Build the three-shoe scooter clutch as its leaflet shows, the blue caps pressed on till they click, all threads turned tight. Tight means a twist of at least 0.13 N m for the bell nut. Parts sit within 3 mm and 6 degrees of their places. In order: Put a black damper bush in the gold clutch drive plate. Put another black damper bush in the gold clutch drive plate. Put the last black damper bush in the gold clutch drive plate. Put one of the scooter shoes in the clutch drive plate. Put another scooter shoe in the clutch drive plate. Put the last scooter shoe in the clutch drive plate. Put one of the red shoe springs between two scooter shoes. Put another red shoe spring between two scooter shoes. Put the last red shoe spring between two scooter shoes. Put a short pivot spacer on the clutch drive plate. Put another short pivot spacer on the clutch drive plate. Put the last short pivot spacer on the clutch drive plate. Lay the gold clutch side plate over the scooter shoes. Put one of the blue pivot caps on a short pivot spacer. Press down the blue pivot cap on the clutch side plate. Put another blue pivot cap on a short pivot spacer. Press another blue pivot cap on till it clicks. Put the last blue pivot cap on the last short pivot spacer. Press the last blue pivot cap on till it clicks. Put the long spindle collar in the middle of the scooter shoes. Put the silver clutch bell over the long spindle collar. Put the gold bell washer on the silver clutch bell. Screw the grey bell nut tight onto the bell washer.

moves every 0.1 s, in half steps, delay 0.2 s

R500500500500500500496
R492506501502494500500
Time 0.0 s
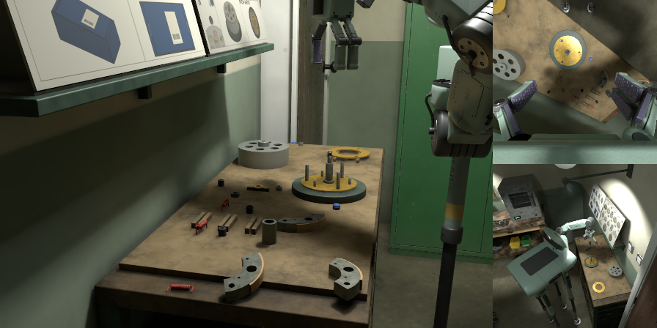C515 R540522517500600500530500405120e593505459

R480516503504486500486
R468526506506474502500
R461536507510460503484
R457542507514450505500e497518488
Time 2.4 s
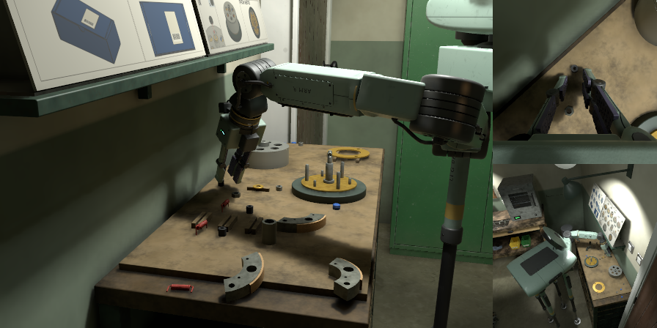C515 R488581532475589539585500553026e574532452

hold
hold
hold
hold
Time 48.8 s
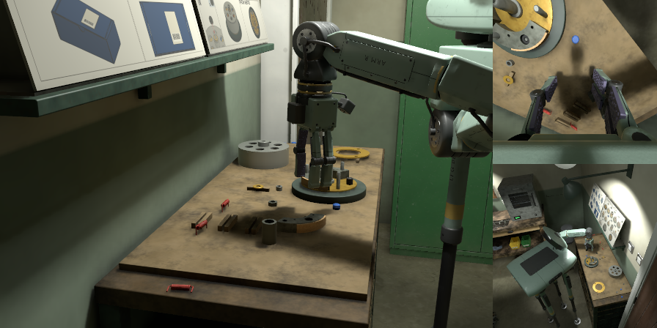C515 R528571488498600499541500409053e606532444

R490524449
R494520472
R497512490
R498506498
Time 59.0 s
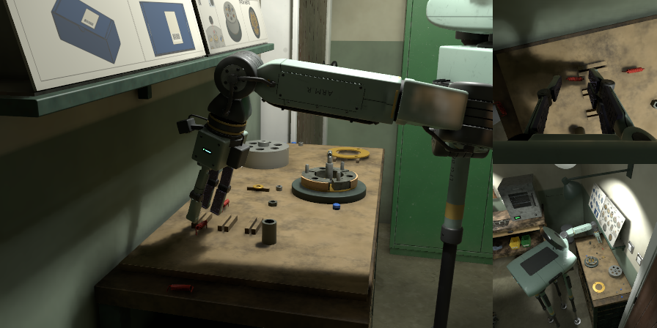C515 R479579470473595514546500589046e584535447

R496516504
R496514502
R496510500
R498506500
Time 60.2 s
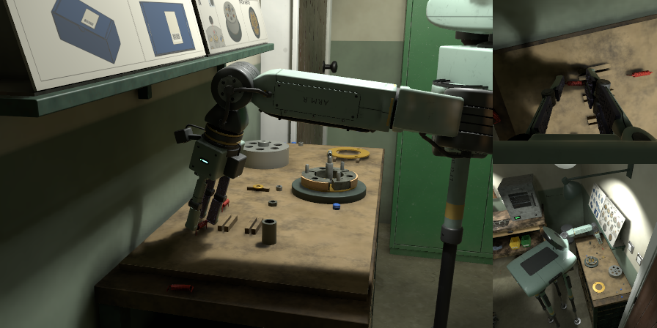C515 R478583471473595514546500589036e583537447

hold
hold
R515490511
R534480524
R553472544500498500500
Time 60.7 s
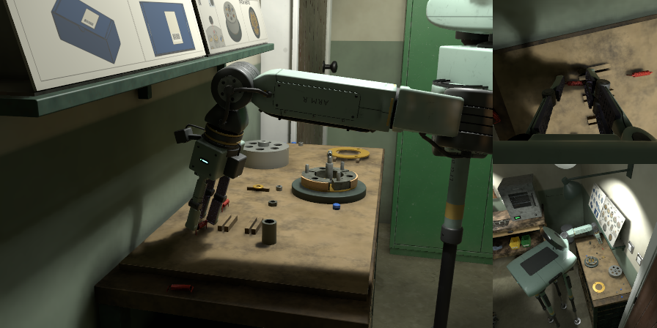C515 R479582472473595514546500589036e584536447

R564470559
R571472571500496498500
R577476580500494498500
R578478586
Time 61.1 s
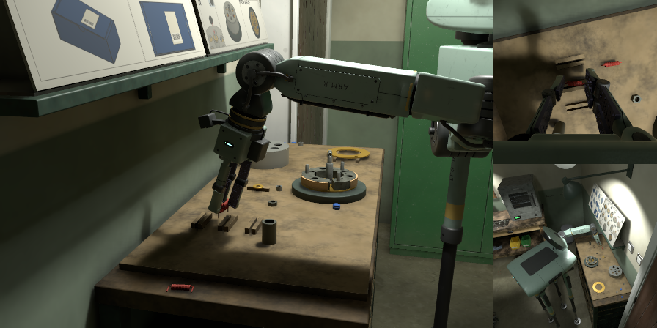C515 R492576483472595513544501590036e594531446

R574480583502496498500
R574480583502494498500e522502496
R576480584e516506495
R578480584502496500500e518490503
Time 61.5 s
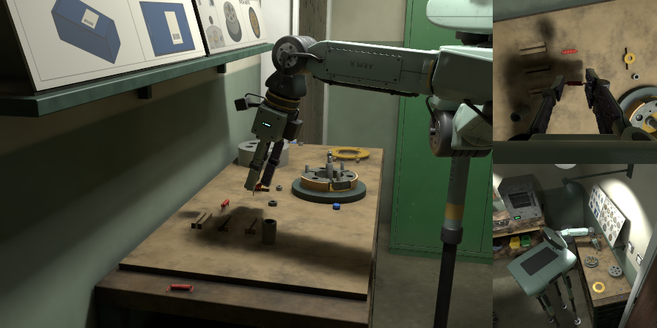C515 R507572500472595512540501591036e601526446

R576478584500494498500e506490502
R576480584500494498500e490500501
R572482581502496498500e488492505
R563496571502496498500e486490505
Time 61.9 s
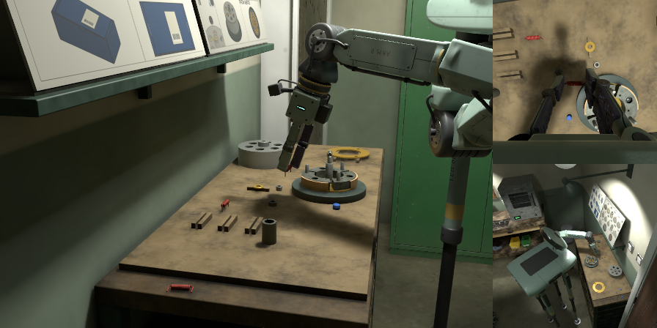C515 R523568517471595510537501593036e603525446

R546510553e472512498
R528520532e474524494
R511524515e486518495
R504518504
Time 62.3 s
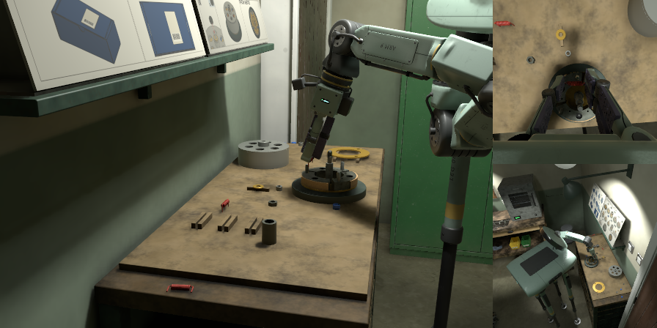C515 R534569529471595510535500594036e599526447

R500510502
hold
hold
hold
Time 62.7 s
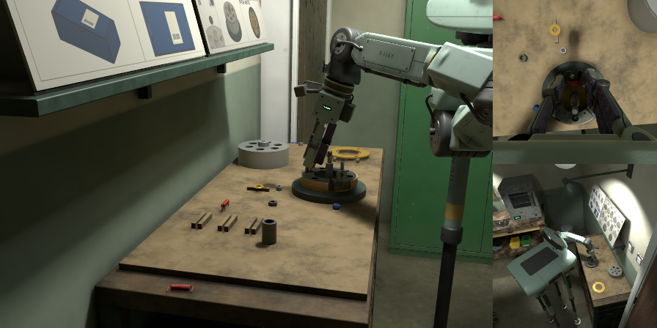C515 R534572529471595511535500594036e598527446

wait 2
R500500498
R502502498
R502504498
R502506500
R502508500
R500510500
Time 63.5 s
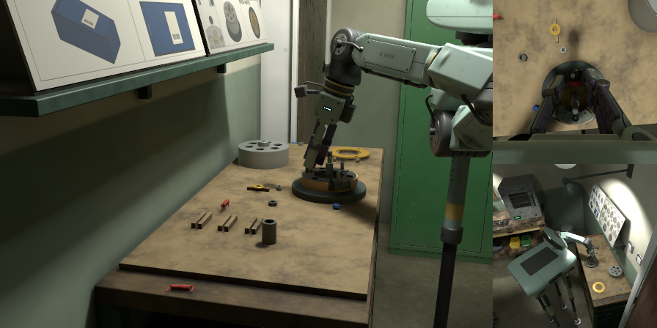C515 R534572529471595511535500594036e599527446

R500510500
R500508500
hold
R500502500
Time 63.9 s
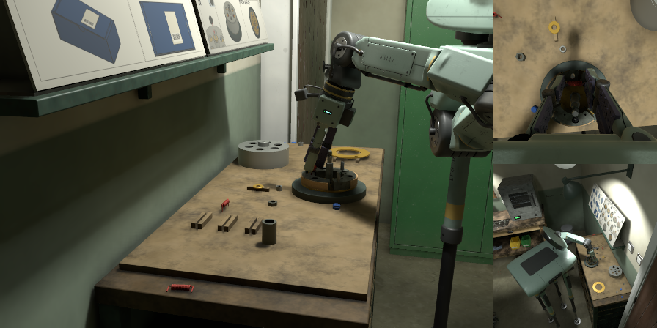C515 R535574529471595511535500594036e599528446

hold
hold
R500500500500500500510
R500500500500500500506
hold
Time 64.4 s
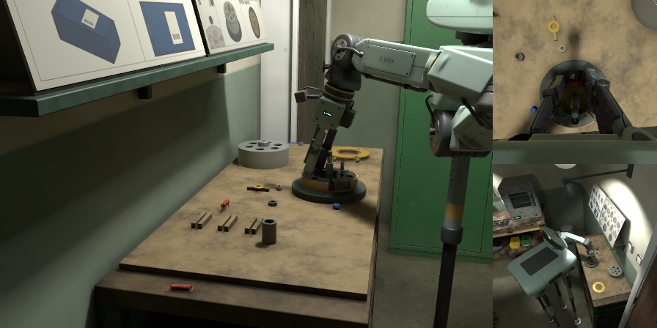C515 R535574529471595511535500594037e599528446

hold
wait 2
R500480500
R498460498
R490450493
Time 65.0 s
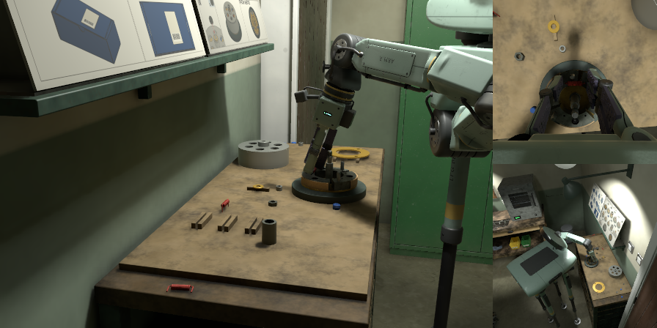C515 R535574529471595511535500594042e599527446

R477454484500498502500
R454474471
R433496457502498502503
R417516448502498504500
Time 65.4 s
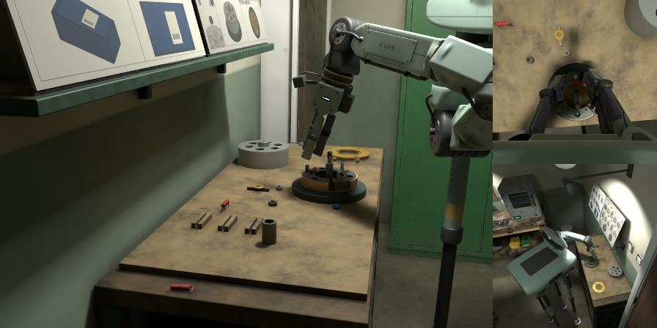C515 R531565527470595511534500594042e599525447

R412524444502496504504
R412526444500496504500
R412526444500496506500
R410526443
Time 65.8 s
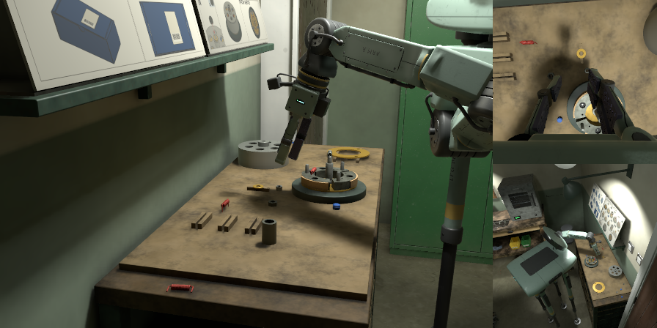C515 R515568516469594511533499595046e594530446

R414526444502496506500
R419528450
R433528457500498504503
R456524471500498504500
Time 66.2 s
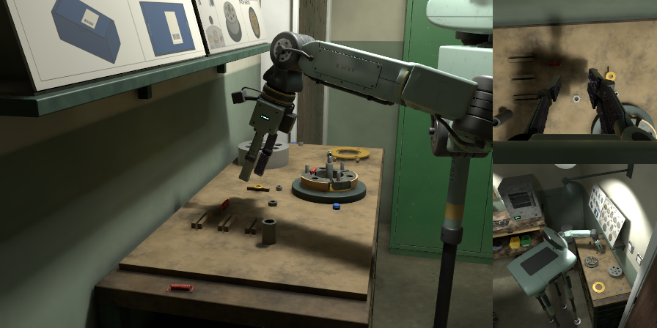C515 R496573504466593512530499595046e588535446

R475520484
R490512495
R496506500
hold
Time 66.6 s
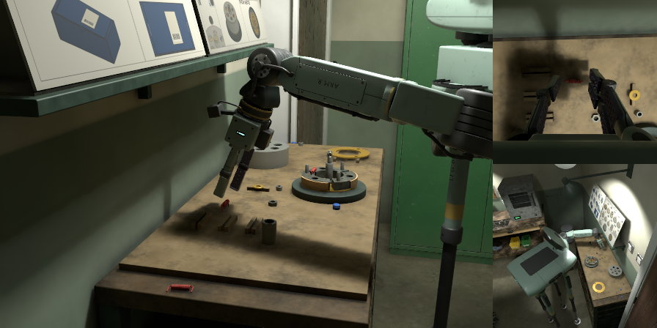C515 R488578499465593512530499596049e585538446

R500502500
hold
hold
hold
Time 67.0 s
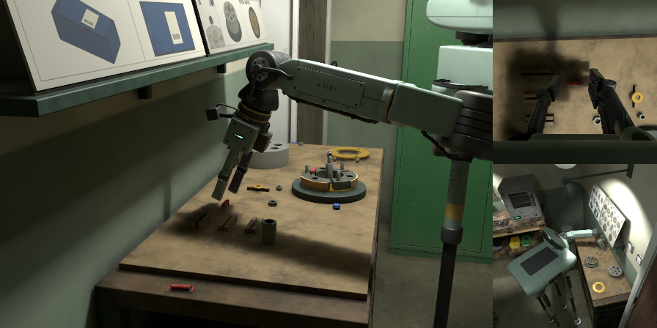C515 R488579499464593511530500596049e586538446

R500504500
R502510500
R502516502
R502518502500502500500
R500516500
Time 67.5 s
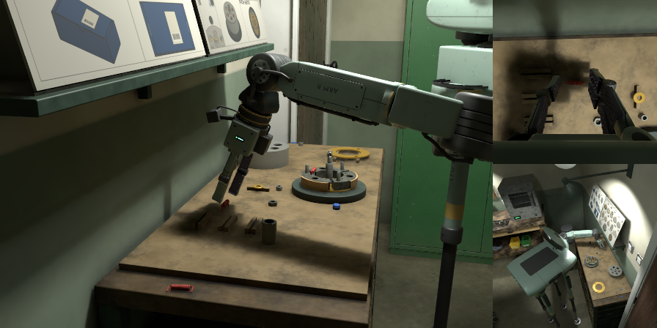C515 R488580499464593511529500596049e586539446

R500510500
R500504500
hold
R500500500500500500479
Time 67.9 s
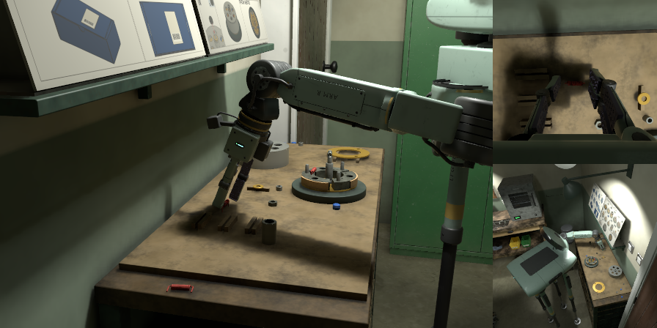C515 R488583499464593512530500595049e586540445

hold
R500500500
hold
hold
hold
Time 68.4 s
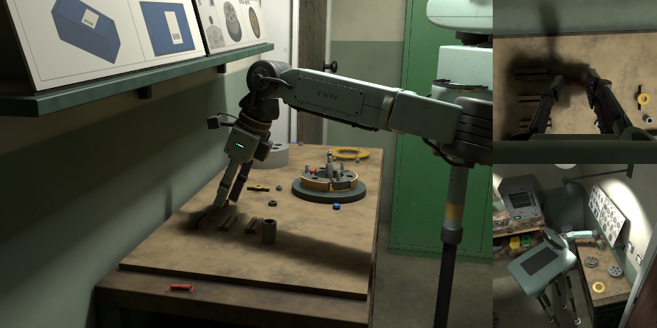C515 R488583499464593512530500595037e586540445

hold
hold
R508486503500504500500
R520470505498510500500
R543456513498524498500e518496495
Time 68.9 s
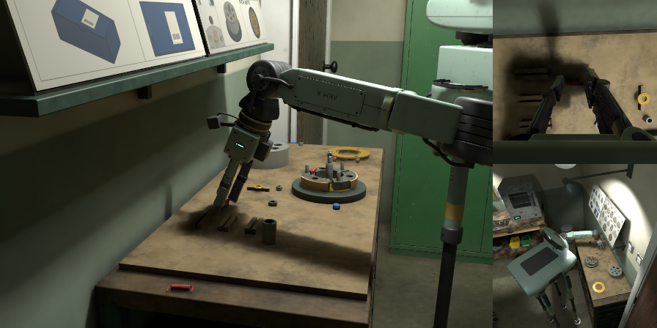C515 R489582500464593512531500595036e586540445

R565454521498536496500
R582458526498546496500
R592462531496552494500
R600462533498556494500
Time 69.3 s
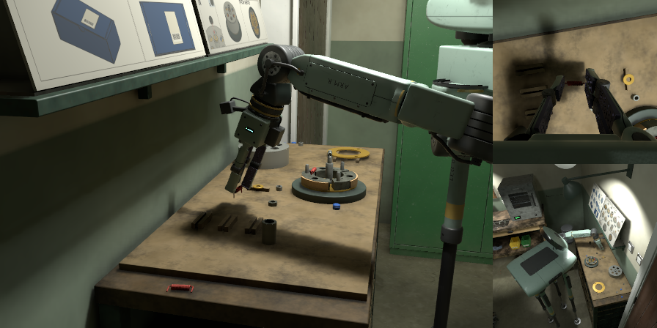C515 R498574502468593517548501588036e592539444

R600462533500556496500
R598464531502556498500
R598464533502556498500
R598464533504556498500
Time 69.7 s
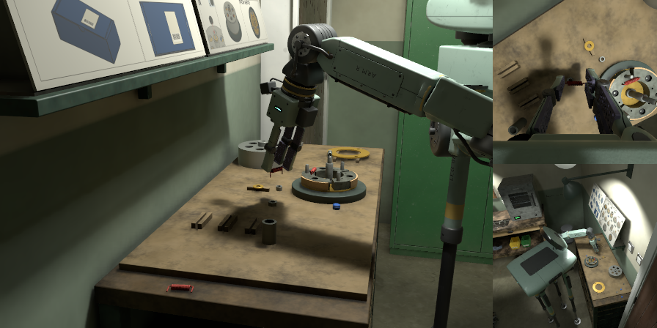C515 R519566509478594526578501563036e599542442

R596468533506554500500
R578488526506544500500
R561512518504536500500
R535540511502522498500
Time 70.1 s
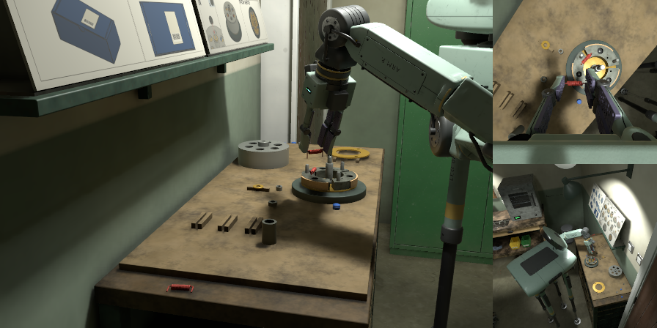C515 R538559515488593534595501530036e603547440

R516558505
R504552502500502498500
R502536502
R500520500
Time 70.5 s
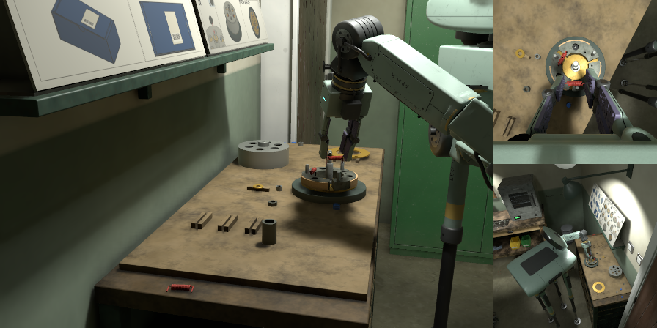C515 R545568517494593537598500517036e605556440

R498510500
hold
R500500500
hold
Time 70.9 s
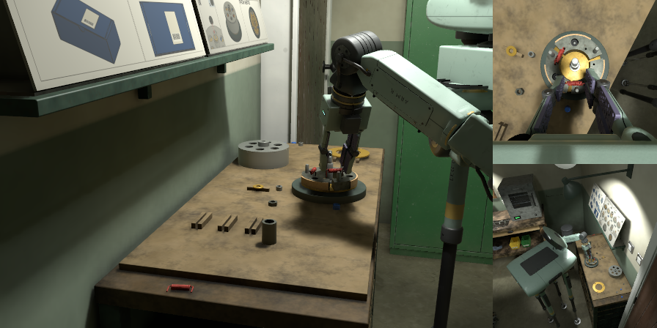C515 R544571517494593537599500517036e605558440

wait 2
R500502500
hold
R500504500
R500506500
R500510500
